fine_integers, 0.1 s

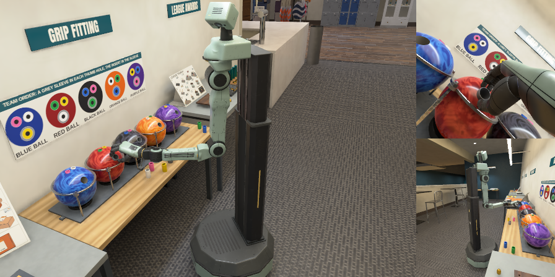R 655 -174 187, 61 -52 -60, 55 -27 79, 33, tips 19 31 148, 31 83 150, 8 83 150, -13 52 67. Base. Camera 552 1426 1100, -24 -85 -48, -96 29 -4
65493,-17397,18722,19568,10947,3845,3324,1911,3061,14797,3084,8313,15028,838,8278,15005,-1335,5197,6738,0,0,0

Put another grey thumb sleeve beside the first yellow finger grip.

65451,-17371,18735,19584,10952,3842,3870,1911,2761,14797,3079,8576,15021,839,8527,14991,-1334,5205,6740,2,3,-2
